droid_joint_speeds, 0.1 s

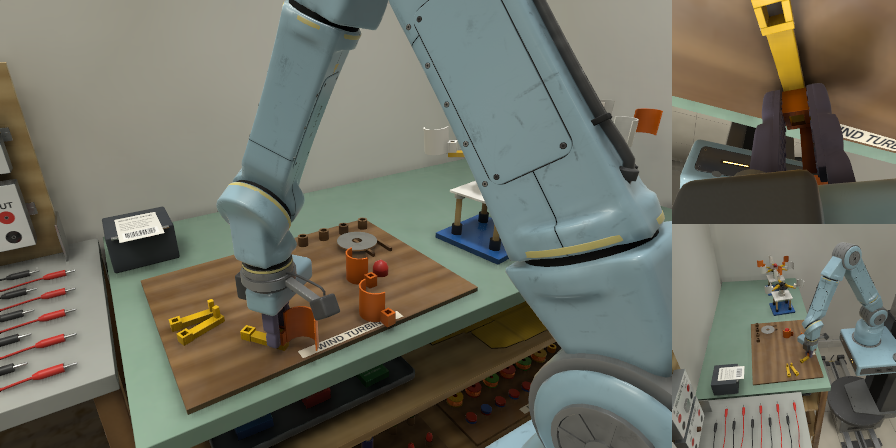R joints -10 28 13 128 -22 29 -7, 424 141 33, 0 0 -100, 59 -81 0, 15. Torso joints 503. Base. Camera -38 291 417, 80 -43 -42, -48 -87 -3

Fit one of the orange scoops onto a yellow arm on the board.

[0.09, 0.03, 0.07, -0.02, 0.04, 0.03, -0.08, 0.89, 0.001, 0.000, 0.000, 0.00]
